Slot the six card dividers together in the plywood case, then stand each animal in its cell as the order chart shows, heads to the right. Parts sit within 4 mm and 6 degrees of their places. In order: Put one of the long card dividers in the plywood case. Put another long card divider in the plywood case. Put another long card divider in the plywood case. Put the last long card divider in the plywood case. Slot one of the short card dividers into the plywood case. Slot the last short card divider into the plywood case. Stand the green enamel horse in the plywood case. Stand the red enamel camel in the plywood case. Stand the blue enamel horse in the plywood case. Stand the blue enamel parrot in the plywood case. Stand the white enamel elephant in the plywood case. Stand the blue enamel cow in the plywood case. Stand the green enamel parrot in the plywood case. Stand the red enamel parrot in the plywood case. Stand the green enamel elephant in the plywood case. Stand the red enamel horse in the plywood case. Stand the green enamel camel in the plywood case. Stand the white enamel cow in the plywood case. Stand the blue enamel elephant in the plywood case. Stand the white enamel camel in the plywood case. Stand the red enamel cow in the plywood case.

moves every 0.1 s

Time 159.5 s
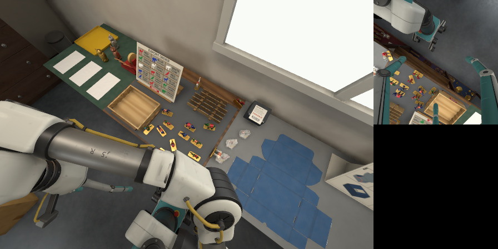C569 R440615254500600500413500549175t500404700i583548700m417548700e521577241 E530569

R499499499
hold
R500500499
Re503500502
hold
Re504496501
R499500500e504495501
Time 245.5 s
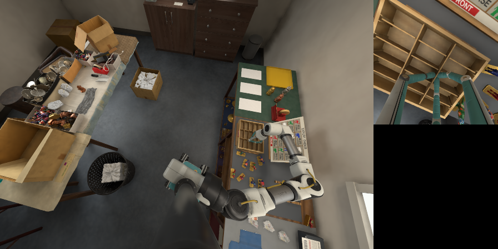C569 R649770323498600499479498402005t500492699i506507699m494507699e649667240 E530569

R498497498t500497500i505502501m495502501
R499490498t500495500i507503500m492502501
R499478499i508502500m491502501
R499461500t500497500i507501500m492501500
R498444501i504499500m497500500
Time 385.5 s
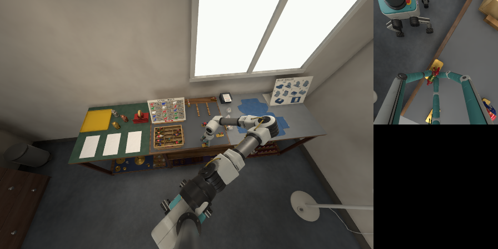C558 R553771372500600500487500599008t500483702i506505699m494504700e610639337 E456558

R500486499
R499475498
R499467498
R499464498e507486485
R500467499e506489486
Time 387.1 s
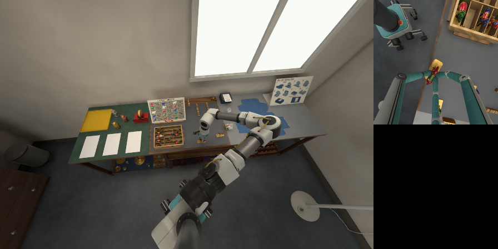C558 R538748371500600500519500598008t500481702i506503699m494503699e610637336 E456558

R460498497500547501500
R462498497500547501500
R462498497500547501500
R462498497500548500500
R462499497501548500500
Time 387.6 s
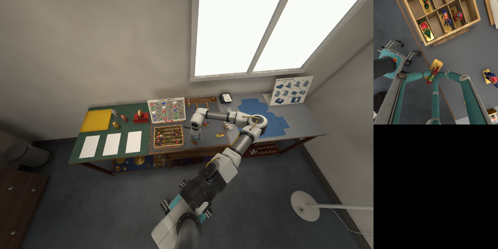C558 R521748371499600500578501563008t500481702i506503699m494503699e603651346 E456558

R463499497501548500500
R462498497501547500500
R462498497501547500500
R462498497501547500500e473528518
R463499497501548500500e471525517
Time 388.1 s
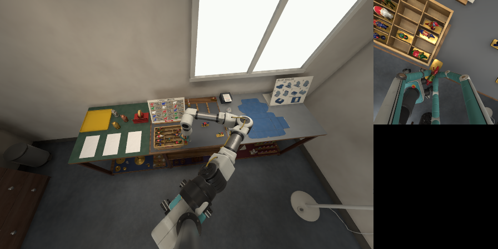C558 R505748370500600501600500497008t500481702i506503699m494503699e592665355 E456558

R463498497501548500500e470524516
R462498497501547500500e467522516
R462498497501547500500e466523514
R462498497501547500500
R462499497501548500500
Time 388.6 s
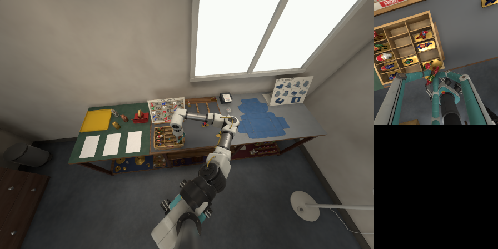C558 R489748369501600502574500432008t500481702i506503699m494503699e576676362 E456558

R460499497500547500500
R454500497500546500500
R449503497501543500500
R454510496501531500500
R464516496501518500500
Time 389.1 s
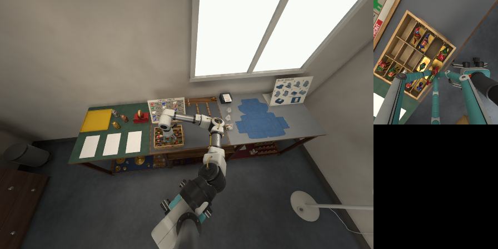C558 R470750368503600501518500402008t500481702i506503699m494503699e556687366 E456558

R480513497501508500500
R492507498
hold
R500499499500500501500
hold
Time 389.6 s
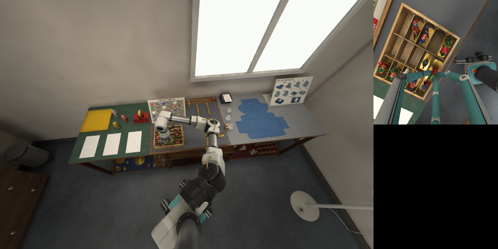C558 R465754368503600501511501401008t500481702i506503699m494503699e551690366 E456558

hold
hold
hold
R501498498
hold
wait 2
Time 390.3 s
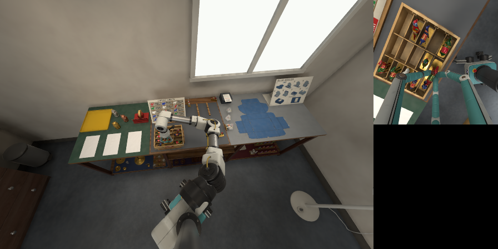C558 R465754368502600501511501401008t500481702i506503699m494503699e552689366 E456558

R501510498
R501522497500501499500
R501532497
R499534498
R499529499
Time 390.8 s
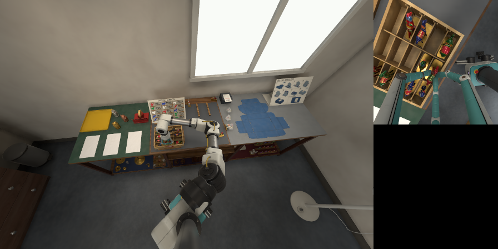C558 R465765368503600501510500401008t500481702i506503699m494503699e552693364 E456558

R500521498
R501511499
R500504498
hold
R500499498i500501501m500501501
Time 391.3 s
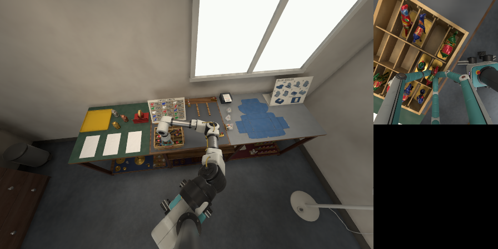C558 R465769368503600501510501401008t500481702i506502699m495502699e552695363 E456558

Ri500503501m500502501
Rt500507498i500502501
R500500498t500501500i500499500m500499500
Rt500498500m500498499
R500499497t500498500i502499499m499499499
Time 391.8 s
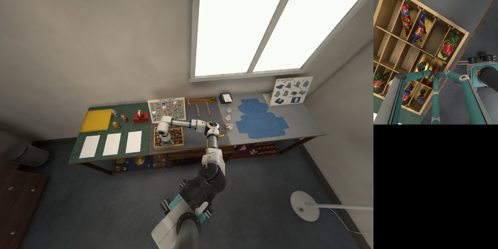C558 R465769368503600501510501401009t500480702i506503700m494503700e552695363 E456558

R500497497t500498499m498500499
R500494497t500497500i503502500m497502500
R502489497t500495499i508505500m492505500
R508480499t500493499i514508501m485510501
R517472502t500495498i512508500m487508500
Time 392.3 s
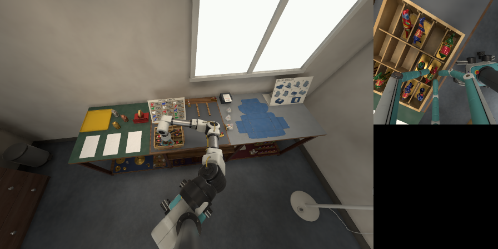C558 R467765367503600501510501401031t500473701i516509699m483509700e553694364 E456558

R536470506500499500500t500500499m493505500
R555475510t500504499i502502500
R570484513500499500500
R575491514500498500500
R576495514
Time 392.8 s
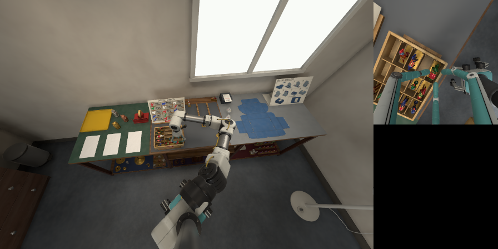C558 R492757373502600501512501401036t500475699i521512699m479512699e575681361 E456558

R576498514499498500500
R576498514499498501500
R576498514
R576498514500498501500
R576498514500498500500
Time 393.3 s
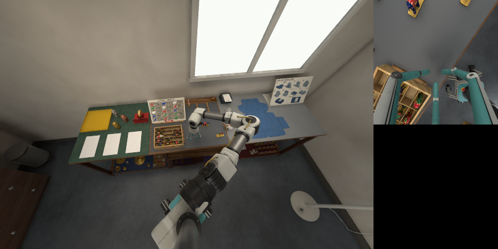C558 R524757380501600501515500401036t500475699i521512699m479512699e600657350 E456558

R576498515500498500500e527443469
R576498515500498500500e522449469
R577498515500498501500e518458470
R577498514500498501500e515465472
R577499514500498501500
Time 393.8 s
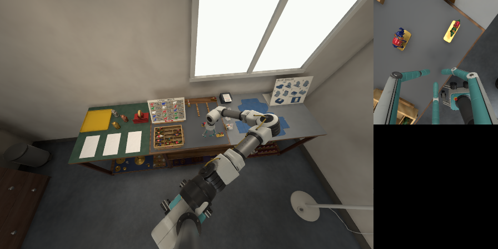C558 R557757387500600500518500402036t500475699i521512699m479512699e610635336 E456558

R577499514500498500500
R575499514500498500500
R571498514
R560498511
R546499508
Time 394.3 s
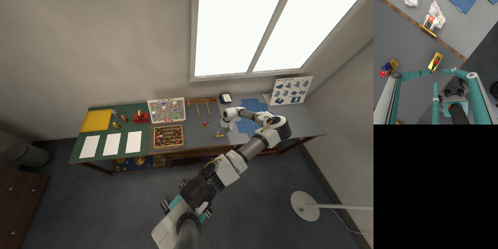C558 R587757393500600499520500402036t500475699i521512699m479512699e613628328 E456558

R527499504
hold
hold
hold
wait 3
R498499499
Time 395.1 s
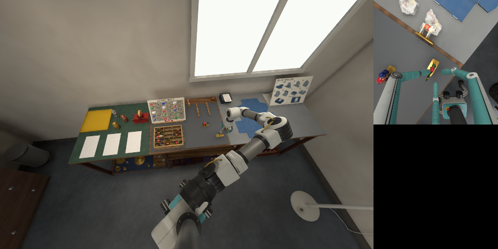C558 R592757394500600500520500402036t500475699i521512699m479512699e614628327 E456558

hold
R498499499
hold
hold
Rt500493500i495497501m505497501
hold
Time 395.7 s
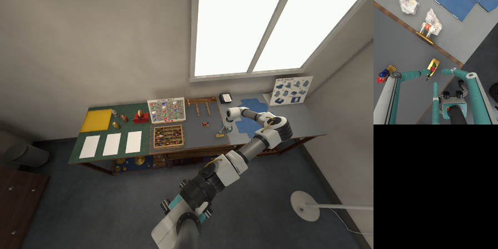C558 R592757394500600500520500402035t500472700i518511700m481511700e614628327 E456558

Rt500493500i495497500m505497500
Rt500492500i494497499m506496499
hold
hold
Ri499499500
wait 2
